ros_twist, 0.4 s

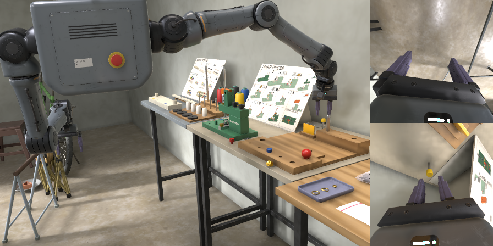R 166 -898 886, 29 -16 -94, 51 86 1, 34. L 469 221 760, 0 0 -100, 0 100 0, 94. Base. Camera -1126 -71 1268, 95 -16 -26, -19 -98 -7

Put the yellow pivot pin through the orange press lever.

right_twist: {linear: {x: 0.004, y: -0.007, z: -0.004}, angular: {x: 0.00, y: -0.01, z: -0.01}}
right_gripper: {position: 0.034}
left_twist: {linear: {x: 0.000, y: 0.000, z: 0.000}, angular: {x: 0.00, y: 0.00, z: 0.00}}
left_gripper: {position: 0.094}
cmd_vel: {linear: {x: 0.000, y: 0.000}, angular: {z: 0.000}}
